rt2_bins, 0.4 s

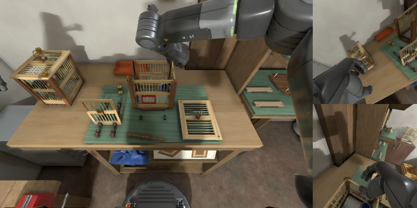R 567 -73 1074, 44 3 -90, 11 -99 2, 19, tips 15 29 125, 23 64 125, 6 64 125, -10 40 66, -21 39 60. L 331 470 1122, 0 -1 -100, -100 0 0, 44, tips 15 -17 125, 24 -76 126, 6 -76 126, -10 -40 66, -21 -39 59. Base. Head 0 50. Camera 81 3 1396, 62 0 -78, 0 -100 0

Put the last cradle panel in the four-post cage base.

0 116 110 133 119 139 169 204 128 128 128 128 128 128 128 128 128 128 128 128 128 128 128 142 80 113 113 128 128 185 128 123 127 128 133 127 128 134 127 127 128 128 128 128 128 128 128 128 128 128
